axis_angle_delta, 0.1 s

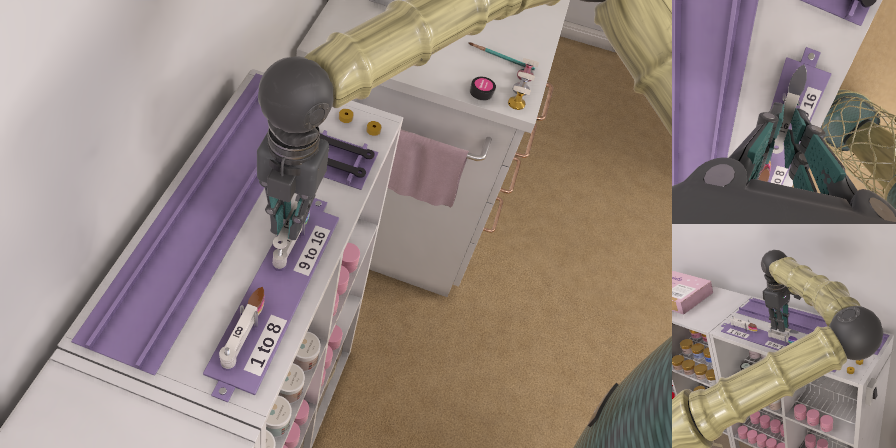R 673 43 73, 0 0 -100, -94 -35 0, 13. Camera 289 515 862, 33 -51 -79, -77 -63 9

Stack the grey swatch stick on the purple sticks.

position: -0.3 0.1 -0.3; rotation: 0.01 0.01 -1.00 1.5; gripper: 0.0
